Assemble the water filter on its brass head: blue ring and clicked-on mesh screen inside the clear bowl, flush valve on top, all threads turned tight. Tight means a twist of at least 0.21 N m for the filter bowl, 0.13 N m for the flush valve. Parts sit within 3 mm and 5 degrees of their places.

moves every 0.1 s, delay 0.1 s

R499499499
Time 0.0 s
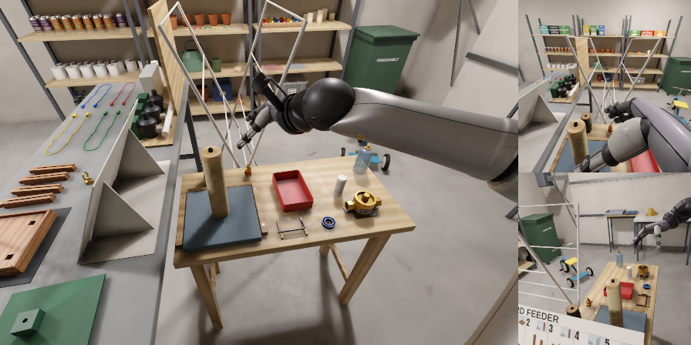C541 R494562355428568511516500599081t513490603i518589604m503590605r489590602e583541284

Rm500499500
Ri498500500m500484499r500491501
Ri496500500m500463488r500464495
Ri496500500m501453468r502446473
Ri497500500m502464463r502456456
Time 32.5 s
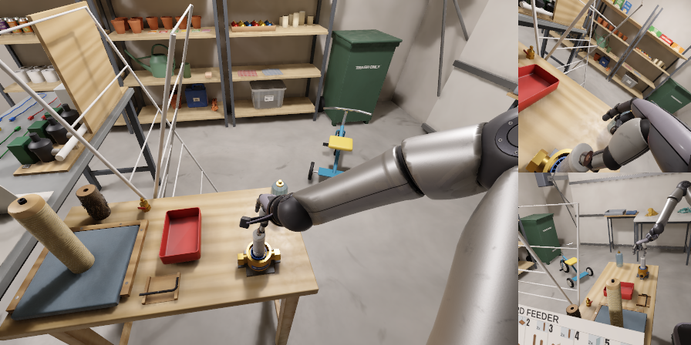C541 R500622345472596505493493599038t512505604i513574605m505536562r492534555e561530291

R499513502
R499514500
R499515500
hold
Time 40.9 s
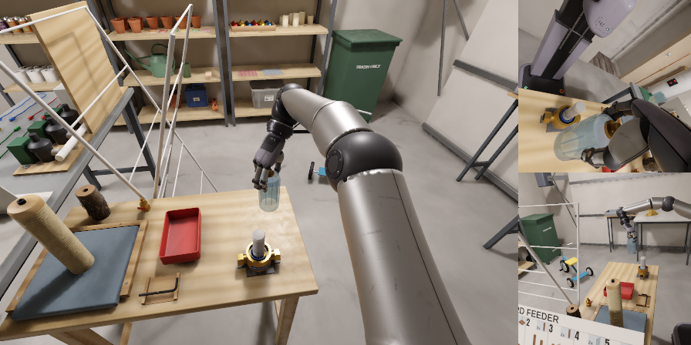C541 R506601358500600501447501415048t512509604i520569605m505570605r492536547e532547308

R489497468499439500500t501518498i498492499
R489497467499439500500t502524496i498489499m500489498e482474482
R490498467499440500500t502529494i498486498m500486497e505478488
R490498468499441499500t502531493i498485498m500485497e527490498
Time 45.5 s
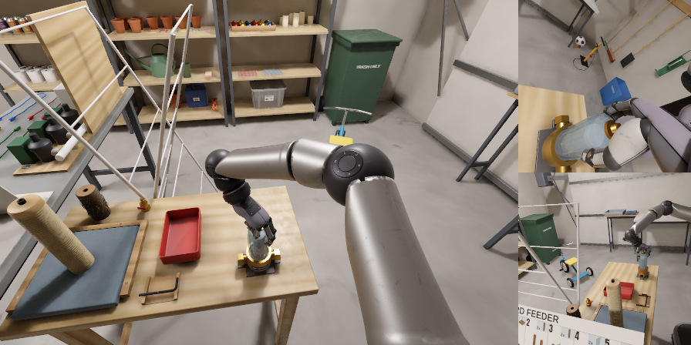C541 R500625337501600499575498434048t512509604i520569605m505570605r492536547e534554310

hold
R499499499
hold
hold
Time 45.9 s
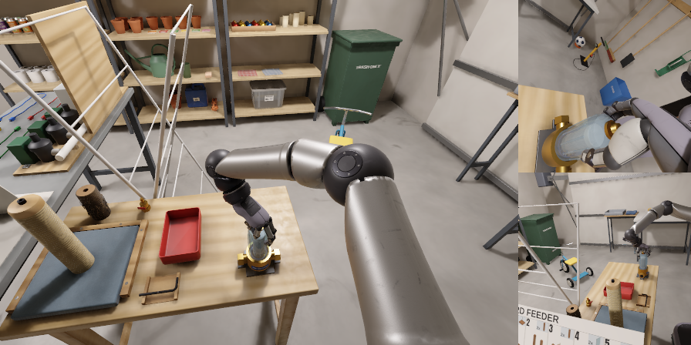C541 R500625337501600499575498434048t512508604i520569605m505569605r492536547e534554311

hold
Rt502524496i498489499
R499499498t502529494i498487498m500487497e504505502
Re509512504
Re514520506
Re514525507
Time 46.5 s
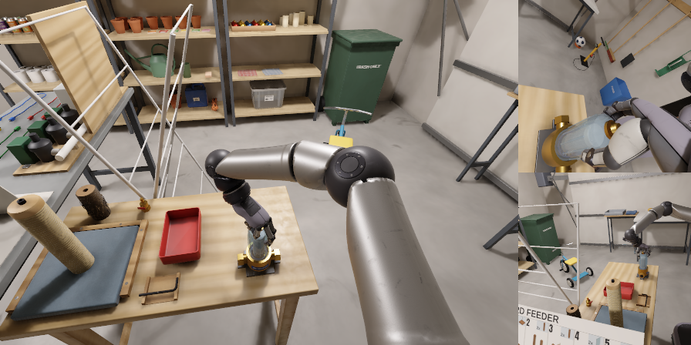C541 R500625337501600499575498434048t512509604i520569605m505569605r492536547e535555311

Rt502528494e515528506
R499499498500504500500e512526505
R499499498500514500500e509522504
R499499498500529500500t502527495i498487499m501487497
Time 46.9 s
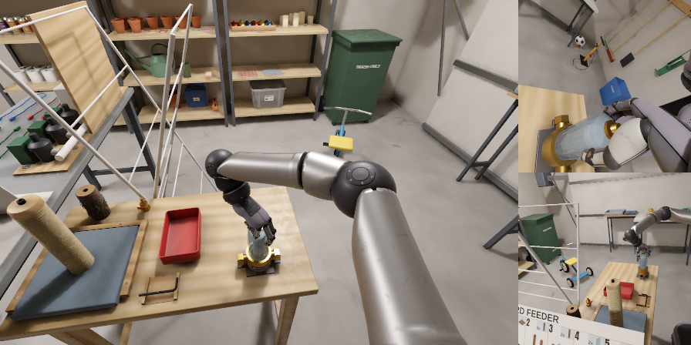C541 R500625337501600499574498433048t512509604i520569605m505569605r492536547e539563313

R499500498501548500500
R499500498501563500500t501526496i498488499m501488498
R499500499500572500500
R499499499499575500500t501525496e545506492
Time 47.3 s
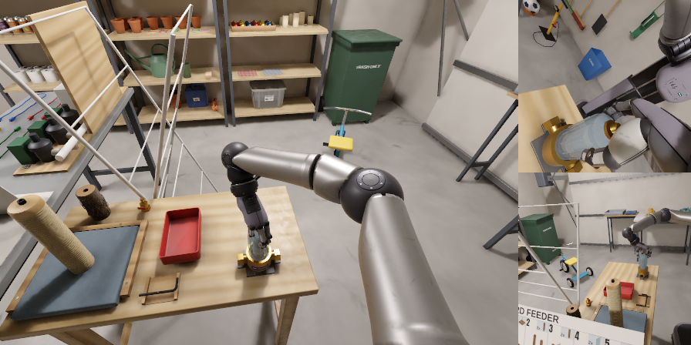C541 R500625337500600499530499405048t513509605i520569605m506569605r492536547e544567313

R499499499499577500500t502526495
R499500499500577500500t502528494i498487498m500487497
R499500499500577500500t503531493i498485498m500485497
R499500499500577501500t503532492m500485496
